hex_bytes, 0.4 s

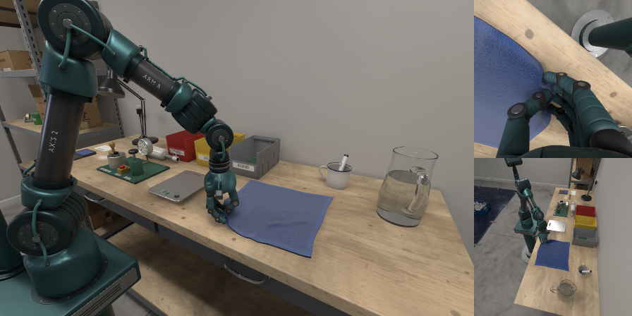R -54 398 583, 0 100 0, -100 0 -6, 0, tips 0 -11 145, 35 -6 144, 12 6 147, -12 5 147, -35 -5 144. Camera 423, -1 35 94, 100 2 0

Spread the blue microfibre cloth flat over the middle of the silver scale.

648A996A57F07F89A1FFF800800800800800800800800800800800800800800800
